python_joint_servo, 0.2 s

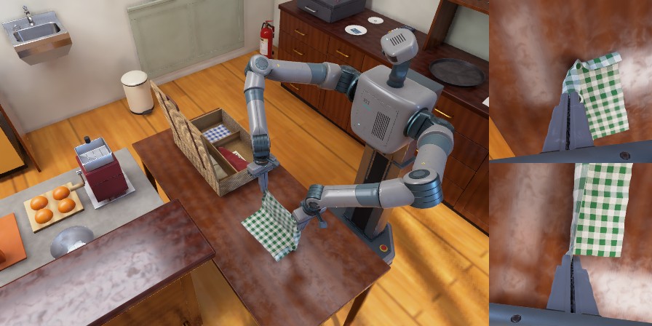R joints 109 27 -128 99 108 -52 150, 621 -134 154, 0 13 -99, 100 0 0, 2. L joints 108 28 -127 97 -68 51 140, 621 119 159, -2 -20 -98, 99 -11 0, 1. Torso joints 796. Base. Camera 1287 687 1403, -39 -58 -71, -82 58 -1
right.servo_j([1.897, 0.475, -2.240, 1.724, 1.890, -0.915, 2.611])
right.gripper.move(0.002)
left.servo_j([1.884, 0.484, -2.216, 1.701, -1.181, 0.892, 2.442])
left.gripper.move(0.001)
torso.move(0.796)
base.move(0.000, 0.000, 0.000)

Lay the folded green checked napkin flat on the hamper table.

right.servo_j([1.878, 0.496, -2.264, 1.793, 1.837, -0.859, 2.667])
right.gripper.move(0.000)
left.servo_j([1.859, 0.504, -2.231, 1.767, -1.236, 0.841, 2.475])
left.gripper.move(0.000)
